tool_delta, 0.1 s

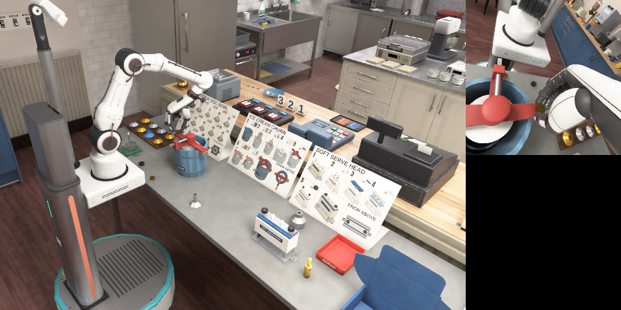R -250 938 1740, 0 100 -2, -98 -1 -20, 15, tips 22 48 176, 34 85 178, 8 84 177, -14 61 80, -31 59 72. Base. Camera 1133, 2 53 85, 100 -4 0

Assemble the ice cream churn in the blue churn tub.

R500501499500499495501t500499500i500502500m500502500r500500500l501500500 B500500500
